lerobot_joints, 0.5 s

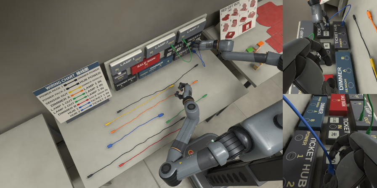R joints 56 55 -76 83 32 6 -11, 751 -130 148, 82 9 -57, 6 97 24, 16, tips 17 23 108, 26 68 109, 6 44 74, -13 40 66. L joints -2 69 -37 139 -19 -40 21, 492 175 167, 74 26 -62, -48 85 -22, 14, tips 18 -25 107, 26 -68 109, 6 -44 75, -13 -40 66. Torso joints 641. Base. Camera 95 638 1279, 38 -19 -90, -45 -89 0
{"right_j1.pos": 56.5, "right_j2.pos": 55.5, "right_j3.pos": -75.6, "right_j4.pos": 82.6, "right_j5.pos": 32.4, "right_j6.pos": 5.5, "right_j7.pos": -11.3, "right_grip.pos": 17, "right_thumb_x.pos": 17.0, "right_thumb_y.pos": 23.3, "right_thumb_z.pos": 107.9, "right_index_x.pos": 25.9, "right_index_y.pos": 67.8, "right_index_z.pos": 109.1, "right_middle_x.pos": 5.6, "right_middle_y.pos": 43.8, "right_middle_z.pos": 74.0, "right_ring_x.pos": -13.1, "right_ring_y.pos": 40.3, "right_ring_z.pos": 66.3, "left_j1.pos": -2.4, "left_j2.pos": 69.1, "left_j3.pos": -37.5, "left_j4.pos": 139.1, "left_j5.pos": -19.1, "left_j6.pos": -40.1, "left_j7.pos": 21.0, "left_grip.pos": 15, "left_thumb_x.pos": 17.5, "left_thumb_y.pos": -25.2, "left_thumb_z.pos": 107.3, "left_index_x.pos": 25.8, "left_index_y.pos": -67.6, "left_index_z.pos": 109.2, "left_middle_x.pos": 5.6, "left_middle_y.pos": -43.6, "left_middle_z.pos": 74.8, "left_ring_x.pos": -13.1, "left_ring_y.pos": -40.5, "left_ring_z.pos": 66.5, "t1.pos": 641.5, "forward.pos": 0.0, "left.pos": 0.0, "turn_left.pos": 0.0}

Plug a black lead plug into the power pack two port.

{"right_j1.pos": 63.1, "right_j2.pos": 62.8, "right_j3.pos": -82.8, "right_j4.pos": 88.9, "right_j5.pos": 33.5, "right_j6.pos": 7.1, "right_j7.pos": -6.3, "right_grip.pos": 15, "right_thumb_x.pos": 17.0, "right_thumb_y.pos": 25.3, "right_thumb_z.pos": 107.9, "right_index_x.pos": 25.6, "right_index_y.pos": 67.3, "right_index_z.pos": 109.4, "right_middle_x.pos": 5.6, "right_middle_y.pos": 43.9, "right_middle_z.pos": 75.0, "right_ring_x.pos": -13.5, "right_ring_y.pos": 40.5, "right_ring_z.pos": 66.0, "left_j1.pos": -2.4, "left_j2.pos": 69.1, "left_j3.pos": -37.4, "left_j4.pos": 139.1, "left_j5.pos": -19.1, "left_j6.pos": -40.1, "left_j7.pos": 21.1, "left_grip.pos": 15, "left_thumb_x.pos": 17.6, "left_thumb_y.pos": -25.1, "left_thumb_z.pos": 107.3, "left_index_x.pos": 26.2, "left_index_y.pos": -68.3, "left_index_z.pos": 109.3, "left_middle_x.pos": 5.6, "left_middle_y.pos": -43.6, "left_middle_z.pos": 74.3, "left_ring_x.pos": -13.2, "left_ring_y.pos": -40.5, "left_ring_z.pos": 66.5, "t1.pos": 641.5, "forward.pos": -0.1, "left.pos": 0.0, "turn_left.pos": 0.0}
